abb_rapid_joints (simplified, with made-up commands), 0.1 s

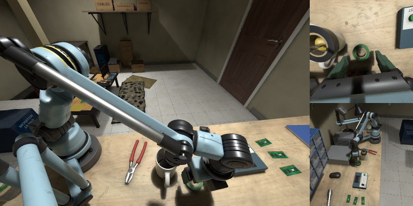R joints 60 39 120 7 93 65, 251 -387 68, 7 11 -99, 82 -58 0, 82. Camera 61 -380 477, 55 55 -63, 71 -71 0
MoveAbsJ [60.1,38.7,120.0,6.8,93.2,65.3], v10, fine, tool0;
g_MoveTo 81.9;

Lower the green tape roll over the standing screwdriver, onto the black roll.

MoveAbsJ [60.2,38.5,121.7,7.1,93.0,66.7], v80, fine, tool0;
